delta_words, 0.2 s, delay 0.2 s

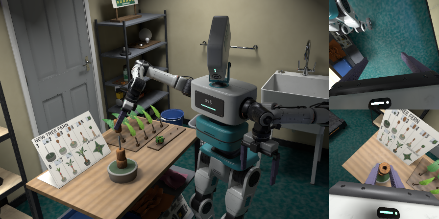R -284 751 1485, -50 86 -1, -2 0 100, 37. L 343 781 1061, 0 100 0, 63 0 -78, 128. Base. Camera 1069, -2 41 91, 100 4 0

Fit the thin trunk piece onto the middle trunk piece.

R down 13 near 1 ccw 1 close 10 L right 0 B500500500
